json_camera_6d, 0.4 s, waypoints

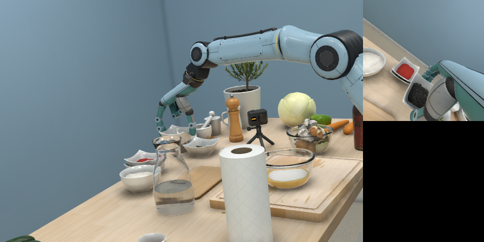R -13 30 1770, 13 97 22, -87 1 49, 84, tips 18 4 148, 28 106 149, 8 106 149, -12 51 67, -26 50 60. Camera 557, -12 -97 -23
{"arm": {"position": [-0.013, 0.030, 1.770], "rotation": [-0.469, 0.257, -0.845, -0.874, 0.007, 0.487], "gripper": 0.084, "thumb": [0.018, 0.004, 0.148], "index": [0.028, 0.106, 0.149], "middle": [0.008, 0.106, 0.149], "ring": [-0.012, 0.051, 0.067], "little": [-0.026, 0.050, 0.060]}}

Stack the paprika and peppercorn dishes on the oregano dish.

{"arm": {"position": [-0.107, 0.050, 1.755], "rotation": [-0.484, 0.255, -0.837, -0.866, -0.004, 0.499], "gripper": 0.069, "thumb": [0.019, 0.021, 0.148], "index": [0.027, 0.097, 0.149], "middle": [0.008, 0.097, 0.148], "ring": [-0.012, 0.051, 0.067], "little": [-0.025, 0.049, 0.061]}}
